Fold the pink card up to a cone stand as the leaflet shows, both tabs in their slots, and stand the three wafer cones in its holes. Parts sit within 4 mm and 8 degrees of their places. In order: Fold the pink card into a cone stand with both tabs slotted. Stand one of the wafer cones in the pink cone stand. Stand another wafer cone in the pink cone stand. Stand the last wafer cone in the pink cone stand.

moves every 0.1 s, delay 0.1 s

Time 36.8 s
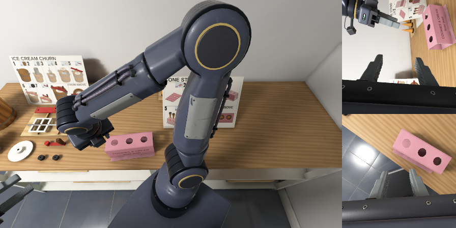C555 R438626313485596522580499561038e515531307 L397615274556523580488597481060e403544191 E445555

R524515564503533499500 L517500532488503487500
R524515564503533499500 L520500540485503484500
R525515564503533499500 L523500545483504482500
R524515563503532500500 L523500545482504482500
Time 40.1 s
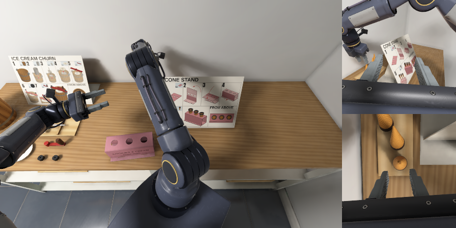C555 R485664427538593502505500400038e477578354 L435615352591500542542500409060e398580259 E445555

R513535499500513501500
R514534498
R511526498501503500500
R508517498
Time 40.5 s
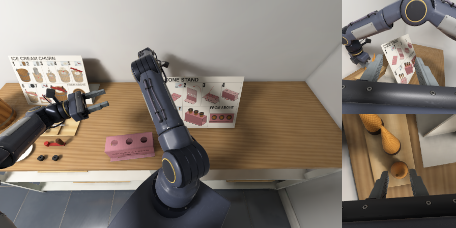C555 R490677427537593496491500400038e478588358 L435615352591500542542500409060e398580259 E445555

R505512498
R503505498
hold
hold
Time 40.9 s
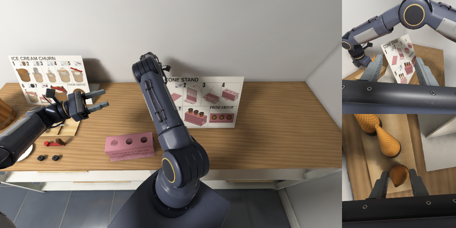C555 R492682427537593497490500400038e479591359 L435615352591500542542500409060e398580259 E445555

R500499499500500500497
R500499499500500500496
hold
hold
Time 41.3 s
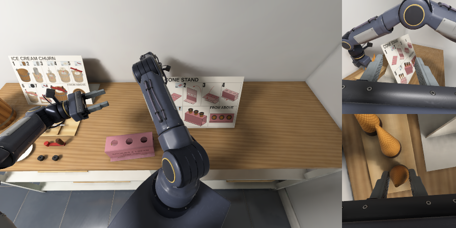C555 R491682427537593496490500400034e479591360 L435615352591500542542500409060e398580259 E445555

R500498498500500500497
hold
R500499499500500500497
hold
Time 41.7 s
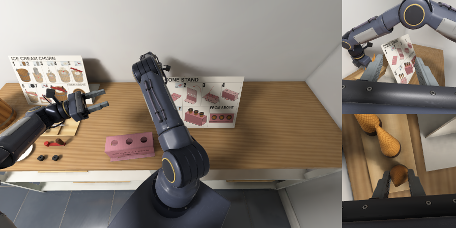C555 R491682427538593496490500400029e479591360 L435615352591500542542500409060e398580259 E445555

hold
R501499498
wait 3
R500483498500500502500
R499466497500499504500
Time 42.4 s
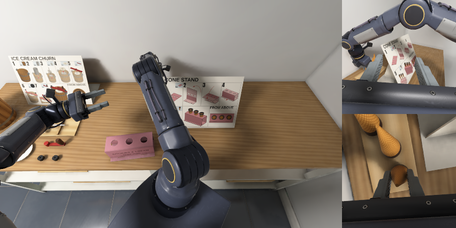C555 R491682427537593496490500400029e479591360 L435615352591500542542500409060e398580259 E445555

R495447495499497509500
R492439492497496514500
R490435491496495520500
R489434489496494523500
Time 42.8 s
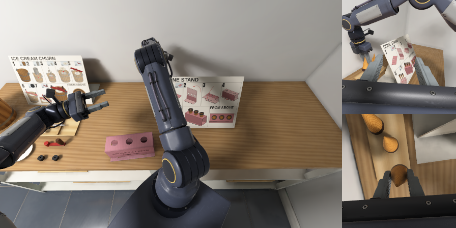C555 R489661425523597495495497400029e484576356 L435615352591500541541500409060e398580259 E445555

R487433486495493525500
R484434481495493527500
R479442472495493529500
R475452461494492530500
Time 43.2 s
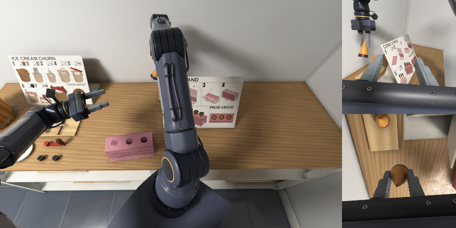C555 R483634420488599490507491401029e497561350 L435615352591500542542500409060e398580259 E445555

R471466450494492531500
R469479443494492530500
R467487437494492529500
R467490435495493528500
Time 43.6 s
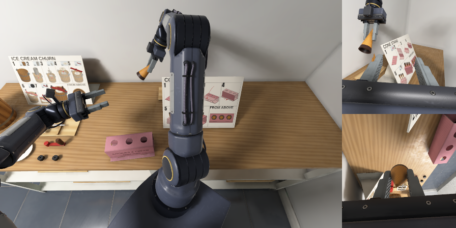C555 R470622399450584480522490403029e510548339 L435615352591500541541500409060e398580259 E445555

R468491435495493528500
R468490435494493528500
R471491440494493527500
R474491445495494524500
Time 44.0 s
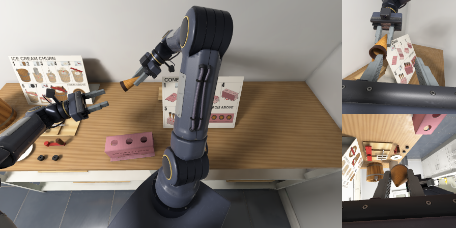C555 R457618374425558469535495406029e517541329 L435615352591500541541500409060e398580259 E445555

R481493459497495518500
R487495470498496512500
R494498485498498507500
hold
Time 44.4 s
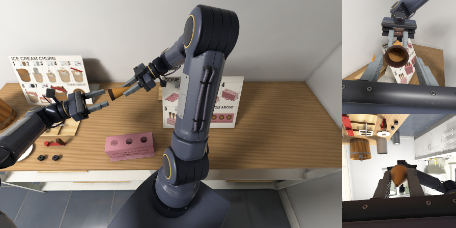C555 R450616359416539462541500409029e519540327 L435615352591500542542500409060e398580259 E445555

hold
R501499498
R500499498 L501499498
R495499496 L505499500501501500500
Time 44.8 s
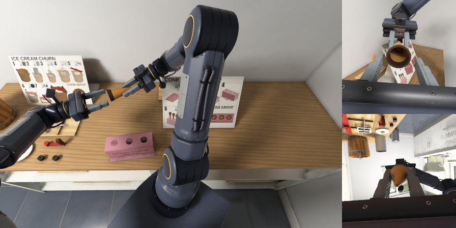C555 R450616359415537461541500409029e519540328 L435615352591500542542500409060e398580259 E445555

R491499494501500499500 L509499502501501501500
R490499493 L510499503501501501500
R492498494 L509498502e506499505
L505499500501500500500e504500504
